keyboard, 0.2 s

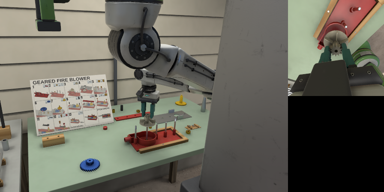R 36 451 1005, 0 100 1, 95 0 -32, 32. Base. Camera 609, 1 33 94, 100 -4 0

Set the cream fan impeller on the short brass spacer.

> f8 s1 x11
